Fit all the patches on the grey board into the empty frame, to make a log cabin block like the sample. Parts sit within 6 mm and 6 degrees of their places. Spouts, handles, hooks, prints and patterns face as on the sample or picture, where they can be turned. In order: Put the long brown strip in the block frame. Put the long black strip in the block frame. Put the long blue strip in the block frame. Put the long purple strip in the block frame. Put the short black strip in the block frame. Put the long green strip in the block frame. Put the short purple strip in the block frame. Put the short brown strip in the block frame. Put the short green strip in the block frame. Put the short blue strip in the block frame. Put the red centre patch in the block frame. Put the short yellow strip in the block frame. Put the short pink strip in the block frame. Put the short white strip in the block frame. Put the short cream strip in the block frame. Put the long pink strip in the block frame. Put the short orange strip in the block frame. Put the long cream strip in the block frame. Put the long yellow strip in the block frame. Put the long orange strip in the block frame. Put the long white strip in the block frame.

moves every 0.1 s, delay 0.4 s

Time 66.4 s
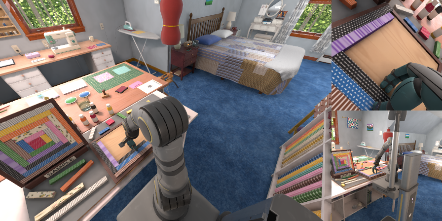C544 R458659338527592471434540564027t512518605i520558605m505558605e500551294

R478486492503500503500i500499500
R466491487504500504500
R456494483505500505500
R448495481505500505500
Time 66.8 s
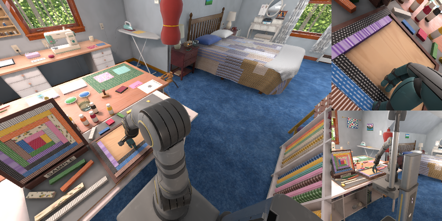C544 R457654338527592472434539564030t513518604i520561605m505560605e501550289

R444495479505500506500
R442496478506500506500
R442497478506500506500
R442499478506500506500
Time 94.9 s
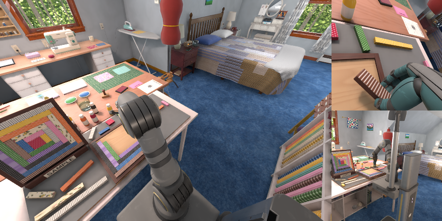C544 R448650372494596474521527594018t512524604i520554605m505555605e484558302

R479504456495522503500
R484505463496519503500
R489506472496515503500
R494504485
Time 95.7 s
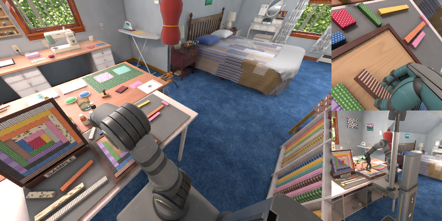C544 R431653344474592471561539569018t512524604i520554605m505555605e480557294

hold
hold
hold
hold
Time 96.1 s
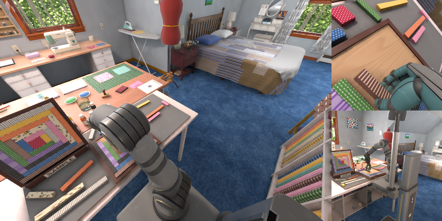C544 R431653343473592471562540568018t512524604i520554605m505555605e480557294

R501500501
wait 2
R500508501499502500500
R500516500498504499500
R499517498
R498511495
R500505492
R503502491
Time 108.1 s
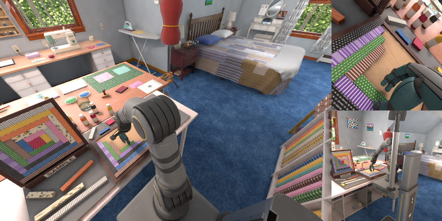C544 R446652345526593474433536564028t513520604i520561605m506560606e496552296

R446500536509499509500
R448502534509499510500
R451504532509499510500
R459508527509499509500
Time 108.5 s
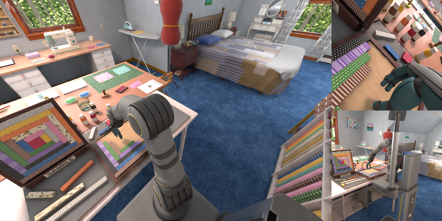C544 R431650355517597483429524566028t513519604i520560605m506560606e490556304

R469514520508499507500
R481515513505500505500
R491510507503500503500
hold
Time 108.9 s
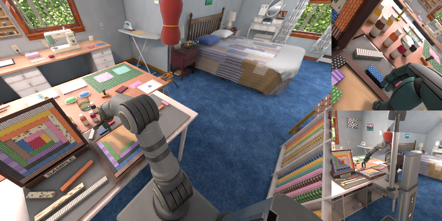C544 R412651368506600494427509567028t513519604i520560605m506560606e481564311

hold
hold
R498504501
R496509502
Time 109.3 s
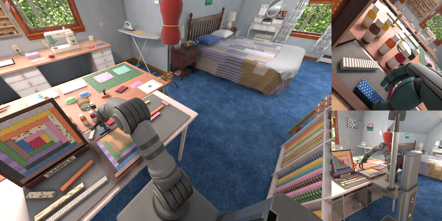C544 R405655372500600500426500567028t513519604i520560605m506560606e477568313

R496513502
R499513501
R500510500
R500505501
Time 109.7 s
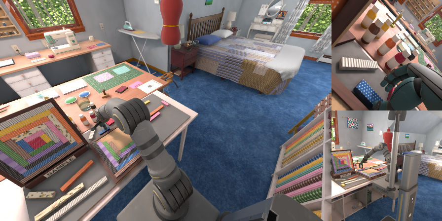C544 R404656372500600500426500567028t513519604i520560605m506560606e476569314

R496501504
R494500506
hold
R499500501
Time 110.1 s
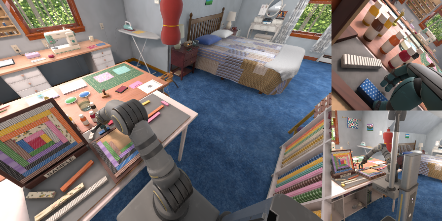C544 R404660373500600500426500567028t513519604i520560605m506560606e475571315

R502502499
R502504499
R502504500
R501502500
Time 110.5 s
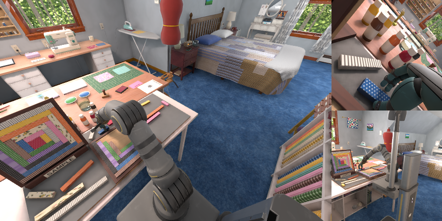C544 R402661374500600500426500567028t513519604i520560605m506560606e474572315

hold
hold
R500500500t500502500i500497500m499496500
R500501500t500505500i500495500m499494500
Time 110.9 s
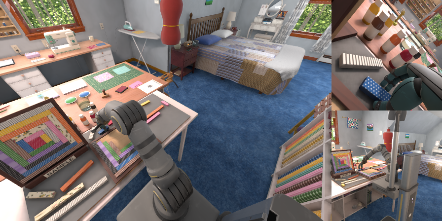C544 R403662374500600500426500567028t513519604i520560605m506560606e474572316

Ri500495500m500494500
Rt500504500i500495500
Rt500502500i500499500m500498499
R500498501t501506498i499498499m500496498
R500489500t501510497i499497498m500495497
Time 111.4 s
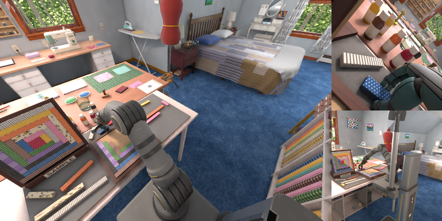C544 R403662374500600500426500567022t513522604i520556605m505556606e474572316

R501478500500501500500i499496499
R503471498499505500500t500510498i500495499m499494498
R505473497498510499500
R508481493497515497500
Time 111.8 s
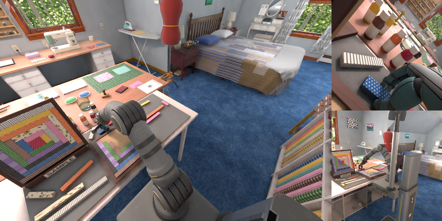C544 R403662374500600500426500567019t513523604i520554605m506554605e474572315

R512490491496519496500
R515495488496521496500
R517497488495522497500
R518497487495523497500
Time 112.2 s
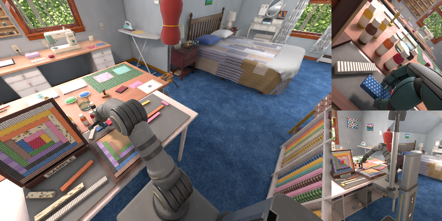C544 R404653373501600498431502573018t513523604i520553605m505554605e474567310

R518498486495523497500
R518498486495522498500
R518498486494522498500
R519499487494522499500
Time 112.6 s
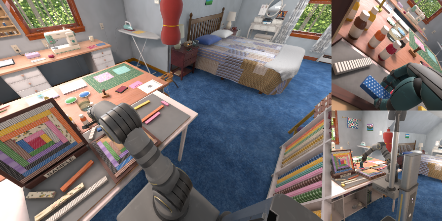C544 R409651368504600492453509588018t513523604i520553605m505554605e472564302

R518499486494522499500
R519500486494522499500
R519500486494522499500
R519501486494523500500
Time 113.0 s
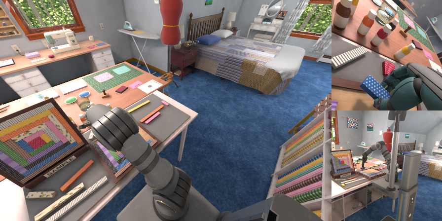C544 R416650363503599484480516597018t513523604i520553605m505554605e472562296

R519501486494523501500
R519502486494522501500
R519502486494522501500
R519502486494522501500
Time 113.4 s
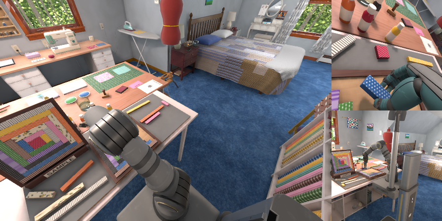C544 R422650357498597477507523597018t513523604i520553605m505554605e473561293

R519502486495522502500
R518502487495522503500
R516503488495522503500
R512504491495519503500
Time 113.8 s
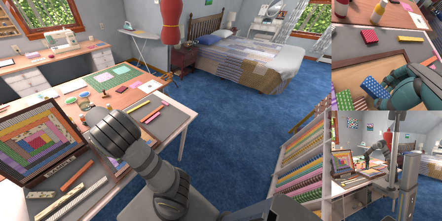C544 R429651352489595472534530589018t513523604i520553605m505554605e475559291

R509506494496514502500
R505505497498508501500
R503502499
Rt499511497i499496499m500495499
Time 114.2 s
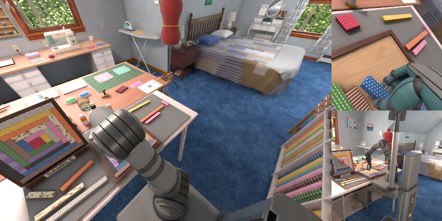C544 R435652347477593471556537574018t513523604i520553605m505554605e478557290

hold
hold
R500509502499502500500
R500516502499503501500
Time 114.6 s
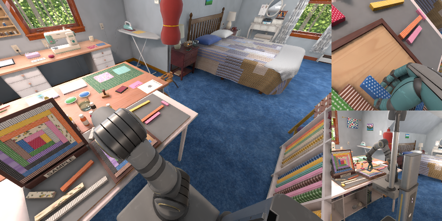C544 R437653346473592471562540567018t513523604i520553605m505554605e478557290

R499517500
R498511496
R500505492
R503502491
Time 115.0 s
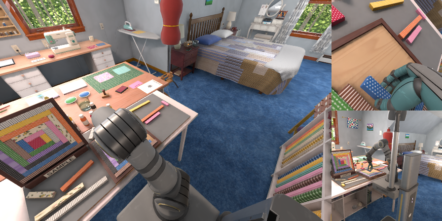C544 R436655346473592471563540566018t512524604i520554605m505555606e476558291

hold
R502500498
hold
hold
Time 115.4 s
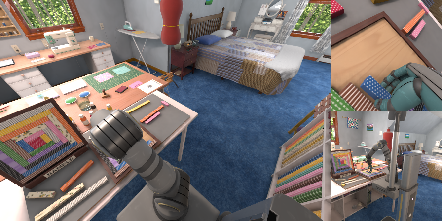C544 R436659344472591471564541565018t512524604i520554605m505555606e476558290

Rt501505499i500498500m500497499
Rt499500500i500499500m500499500
Rt500499500i500501500m500501500
R500500500t500499500i500502500m500502500
